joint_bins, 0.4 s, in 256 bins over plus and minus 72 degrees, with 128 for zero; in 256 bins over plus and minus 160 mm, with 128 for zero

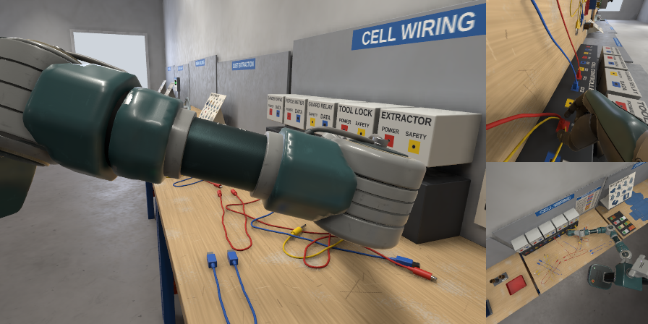R joints 58 63 -66 87 30 -33 -14, 695 -403 71, 56 -60 -57, 73 68 1, 15, tips 14 26 124, 15 67 125, 7 45 68, -10 41 61, -22 41 54. Torso joints 611. Base. Camera -126 -492 339, 86 43 -25, 45 -89 1

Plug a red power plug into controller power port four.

128 128 128 129 128 128 128 35 128 128 128 128 128 128 128 128 131 128 127 130 128 127 129 128 128 128 128
